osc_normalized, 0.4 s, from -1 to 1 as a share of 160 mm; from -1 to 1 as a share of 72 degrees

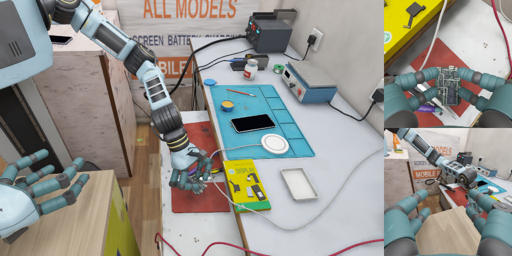R 494 -58 285, -30 93 -21, 93 33 13, 66, tips 19 -41 131, 19 42 131, -19 41 131, -19 -41 131. L 632 199 58, 55 -4 -83, -7 -100 0, 23, tips 19 20 109, 19 -20 109, -19 -24 111, -19 24 110. Camera 835 -124 637, -43 59 -68, 78 62 4

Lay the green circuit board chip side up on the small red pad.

[0.000, 0.000, 0.000, 0.000, 0.000, 0.000, -0.19, 0.000, 0.000, 0.000, 0.000, 0.000, 0.000, 0.000, 0.000, 0.000, 0.000, 0.000, 0.000, 0.026, -0.021, -0.217, 0.000, 0.001, 0.031, 0.55, 0.000, 0.010, -0.002, 0.000, -0.009, 0.000, 0.000, 0.003, -0.006, 0.000, 0.000, -0.003]
